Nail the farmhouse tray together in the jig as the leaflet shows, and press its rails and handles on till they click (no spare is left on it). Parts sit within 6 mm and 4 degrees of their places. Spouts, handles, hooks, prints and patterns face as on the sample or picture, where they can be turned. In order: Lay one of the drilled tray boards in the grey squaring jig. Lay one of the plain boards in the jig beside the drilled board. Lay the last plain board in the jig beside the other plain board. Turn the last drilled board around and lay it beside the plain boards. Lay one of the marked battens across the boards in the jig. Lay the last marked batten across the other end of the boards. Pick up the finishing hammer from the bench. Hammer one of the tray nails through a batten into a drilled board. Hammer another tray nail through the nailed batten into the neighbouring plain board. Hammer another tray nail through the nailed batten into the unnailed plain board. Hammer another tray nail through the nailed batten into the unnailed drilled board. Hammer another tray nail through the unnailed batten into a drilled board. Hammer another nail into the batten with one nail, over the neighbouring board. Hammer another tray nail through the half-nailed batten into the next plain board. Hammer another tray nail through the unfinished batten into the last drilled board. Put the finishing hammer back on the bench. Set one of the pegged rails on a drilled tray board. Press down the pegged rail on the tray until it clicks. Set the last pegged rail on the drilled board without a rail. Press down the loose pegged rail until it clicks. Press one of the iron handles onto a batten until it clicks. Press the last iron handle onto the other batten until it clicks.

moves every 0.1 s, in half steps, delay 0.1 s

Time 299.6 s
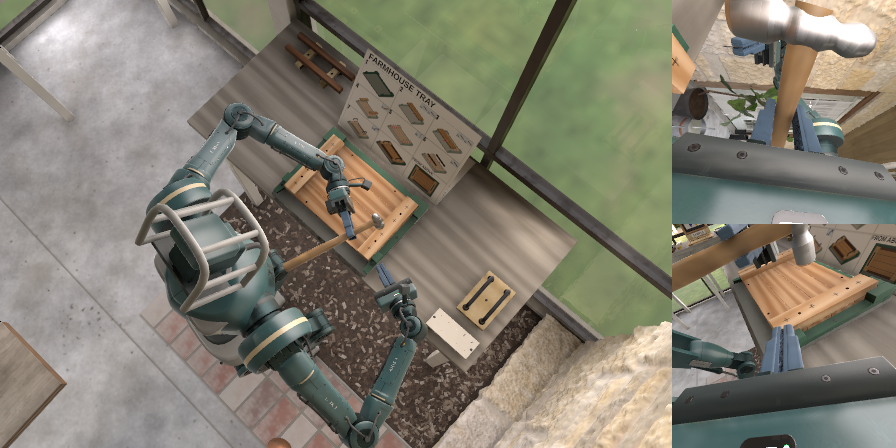C574 R505915332461533586591499542002e490895220 L487905349527502404490401496023e408880429

L477340508492500444500
L484418505498500473500
L518636496509498547500
L521640496508500546500
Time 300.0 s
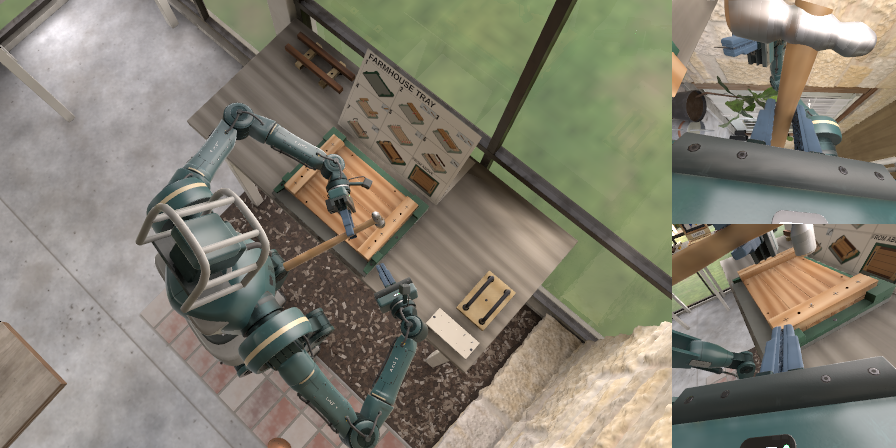C574 R506915332461533586591500542002e490895220 L486897350527496404481402498023e406880430

L490426500496502475500e484480515
L474346508492500451500e459460534
L499498502500500503500e502494501
L526676495510498560500e551534463
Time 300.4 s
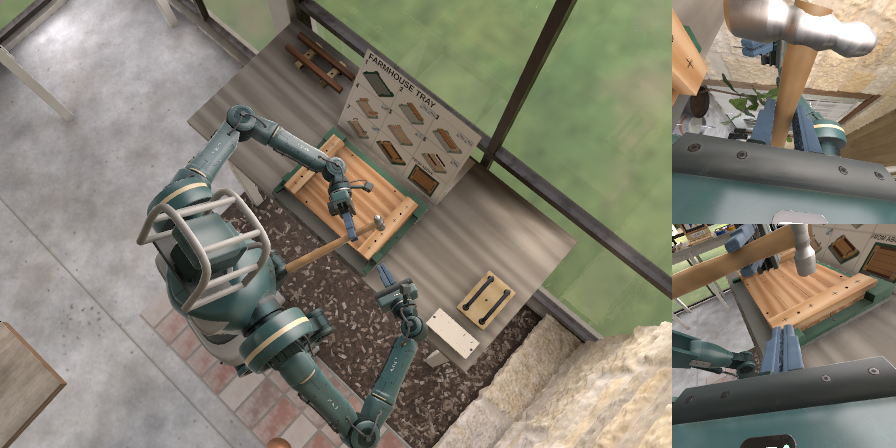C574 R506915332461533586591500542002e490895220 L487903349527500404486401497023e406880430

L510568497503500522500
L479350504494500448500
L468312509491500438500
L482402504495500466500
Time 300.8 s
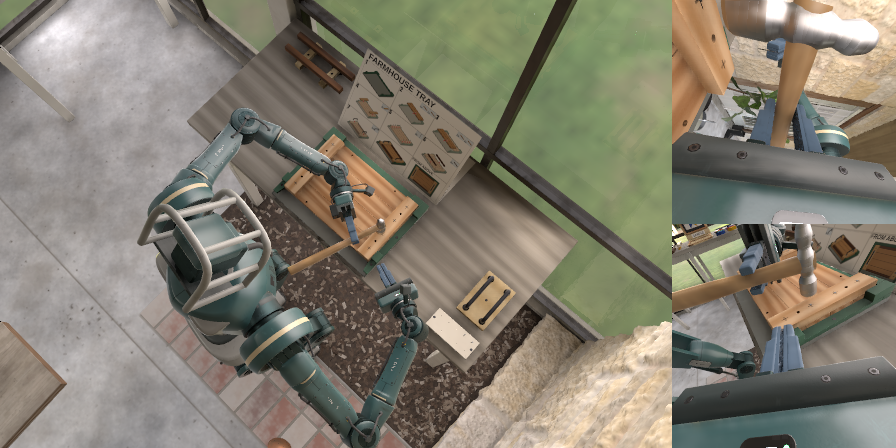C574 R506916332461533586591500542002e490896220 L487903349527499404487401497023e407881429

L497482500
hold
hold
L498498499501500498500
